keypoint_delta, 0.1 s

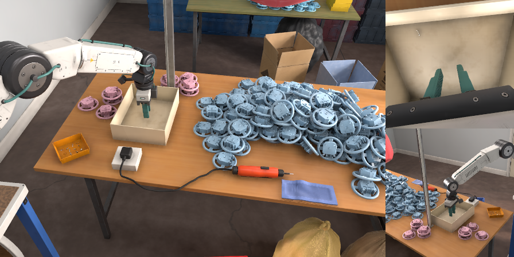R -167 799 970, 0 100 0, 2 0 100, 31. Camera 840, 1 67 74, 100 -1 0

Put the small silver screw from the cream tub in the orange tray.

R489502495498500499500500499
